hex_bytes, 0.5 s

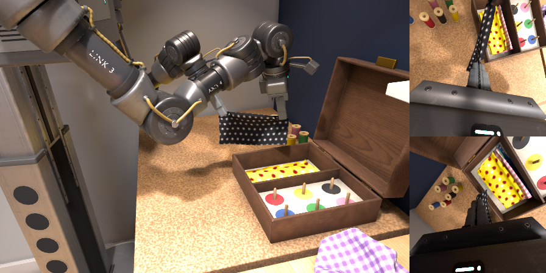R 195 285 698, 22 96 15, -25 21 -94, 2. L 34 285 744, 48 86 -14, -26 -1 -97, 2. Camera 461, -3 44 90, 100 6 0

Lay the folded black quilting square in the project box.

9BD7948767877B84DFF739A498691D77380744AF68
